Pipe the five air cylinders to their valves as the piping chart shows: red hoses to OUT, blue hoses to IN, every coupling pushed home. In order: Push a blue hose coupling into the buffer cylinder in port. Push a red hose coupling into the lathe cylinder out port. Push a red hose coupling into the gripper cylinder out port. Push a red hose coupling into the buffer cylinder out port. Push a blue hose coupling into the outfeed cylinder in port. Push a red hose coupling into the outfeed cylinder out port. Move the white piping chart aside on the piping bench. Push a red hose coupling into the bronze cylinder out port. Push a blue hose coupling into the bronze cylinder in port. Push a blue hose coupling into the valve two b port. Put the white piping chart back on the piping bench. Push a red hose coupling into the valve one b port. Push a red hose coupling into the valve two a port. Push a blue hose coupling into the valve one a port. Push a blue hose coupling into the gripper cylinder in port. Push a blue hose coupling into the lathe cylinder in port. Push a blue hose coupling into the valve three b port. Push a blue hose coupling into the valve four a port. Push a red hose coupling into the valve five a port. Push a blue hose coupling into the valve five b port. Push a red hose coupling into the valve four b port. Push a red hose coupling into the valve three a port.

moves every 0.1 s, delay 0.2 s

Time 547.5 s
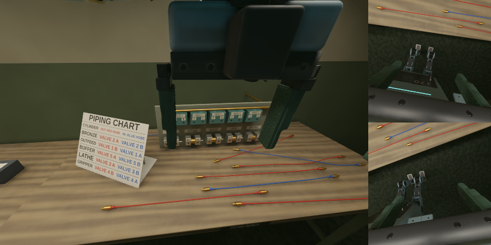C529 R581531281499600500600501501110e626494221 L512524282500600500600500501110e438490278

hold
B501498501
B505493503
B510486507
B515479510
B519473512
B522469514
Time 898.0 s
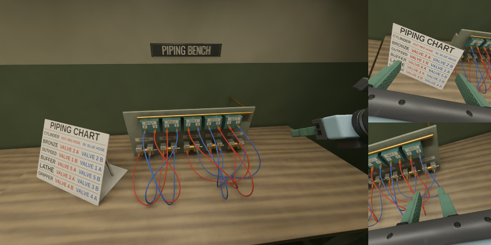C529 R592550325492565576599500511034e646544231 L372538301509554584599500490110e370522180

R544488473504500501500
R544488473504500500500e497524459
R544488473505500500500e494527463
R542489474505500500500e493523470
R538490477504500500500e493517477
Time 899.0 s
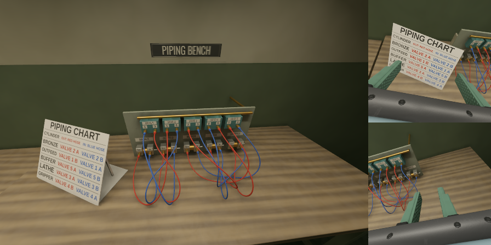C529 R631540301491552585599501510034e643564198 L372538301509554584599500490110e370522180

hold
hold
hold
hold
hold
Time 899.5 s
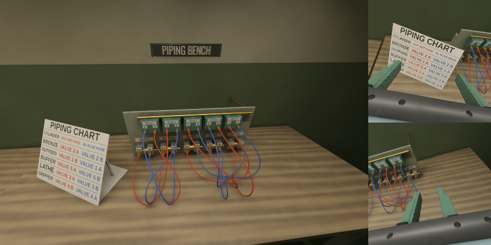C529 R631540301491552585599501510034e643564198 L372538301509554584599500490110e370522180

hold
hold
hold
hold
hold
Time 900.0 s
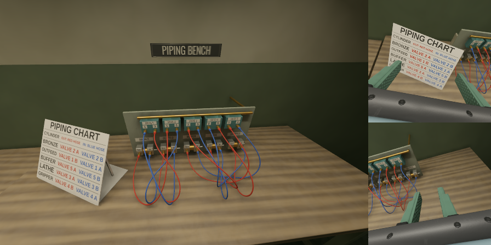C529 R631540301491552585599501510034e643564198 L372538301509554584599500490110e370522180

done
